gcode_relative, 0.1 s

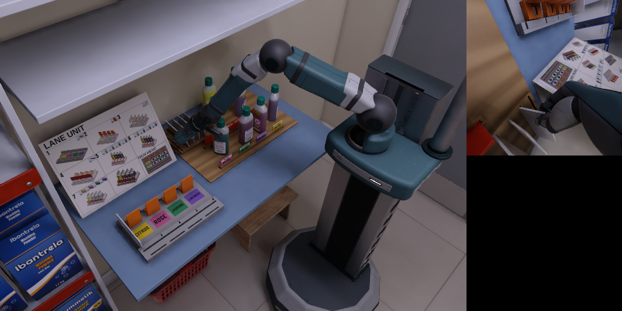R 339 -614 928, -33 -60 -73, 94 -21 -25, 0, tips 14 41 124, 21 52 125, 5 55 125. Base. Camera 978 349 2022, -48 -50 -72, -73 69 1

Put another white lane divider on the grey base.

G91 G1 X4.4 Y0.0 Z10.4 A0.0 B0.0 C0.3 S0.0
